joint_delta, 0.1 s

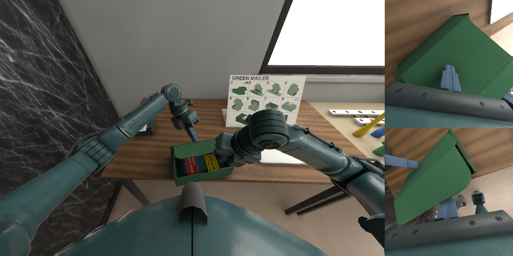R joints 49 39 -53 140 59 -103 92, 339 -98 193, 27 23 -94, -15 -95 -27, 0. L joints 57 12 -52 77 80 -99 18, 461 -10 148, -29 -41 -86, -51 -70 50, 0. Torso joints 414. Base. Head 0 45. Camera 110 -1 564, 71 0 -71, 0 -100 0

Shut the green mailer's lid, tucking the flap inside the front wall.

R585426371483450510564504 L497500497500497501499503 B500500500 E501500
